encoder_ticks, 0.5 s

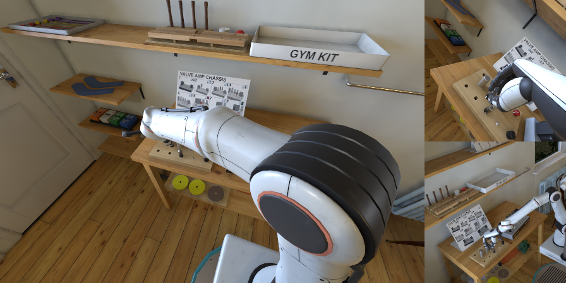R joints -61 14 104 -57 39 60, 439 533 131, 10 4 -99, 90 42 11, 9, tips 22 52 176, 34 81 178, 9 82 177, -14 58 82, -30 59 74. Torso joints 434. Base. Head 19 47. Camera 16 184 680, 64 22 -73, 32 -95 0
1349,2212,3230,1397,2493,2728,9,22,52,176,34,81,178,9,82,177,-14,58,82,-30,59,74,434,0,0,2048,2263,2585

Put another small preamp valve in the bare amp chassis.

1484,2043,3364,1648,2393,2391,0,26,85,163,31,65,171,8,65,169,-14,60,80,-31,59,72,434,0,0,2048,2262,2585
